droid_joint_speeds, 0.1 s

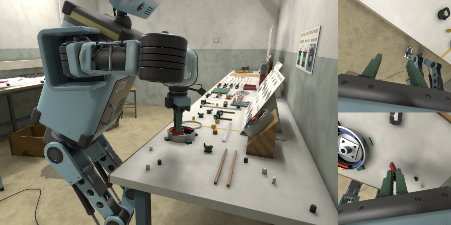R joints 119 36 -101 132 86 -82 67, 345 -122 102, -1 -1 -100, 47 -88 0, 8. L joints 110 110 -79 136 -84 93 -146, 265 463 170, -1 0 -100, 12 -99 0, 58. Torso joints 414. Base. Camera 433 -896 385, -15 95 -28, 99 15 0

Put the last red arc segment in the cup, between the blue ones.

[-0.02, -0.76, -0.02, -0.57, 0.09, 0.06, 0.60, 1.00, -0.02, -0.01, -0.03, -0.01, -0.02, -0.03, -0.01, 0.47, 0.007, 0.000, 0.000, 0.00]
